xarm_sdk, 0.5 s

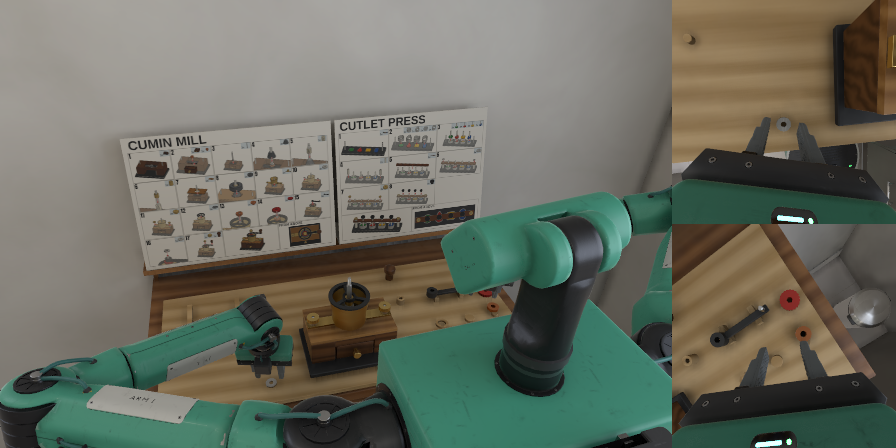R 555 -282 88, 30 -14 -94, -44 -90 0, 46. L 479 271 50, 24 -8 -97, -30 -95 0, 40. Camera -290 343 932, 80 -23 -55, -27 -96 0
right.set_servo_cartesian([554.7, -281.6, 88.4, -179.8, -19.6, -26.3])
right.set_gripper_position(359)
left.set_servo_cartesian([479.4, 271.2, 49.8, 179.9, -14.4, -17.6])
left.set_gripper_position(307)

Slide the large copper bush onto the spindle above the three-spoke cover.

right.set_servo_cartesian([556.8, -325.2, 61.1, -179.9, -19.9, -24.4])
left.set_servo_cartesian([479.5, 270.6, 50.0, 180.0, -14.3, -17.6])
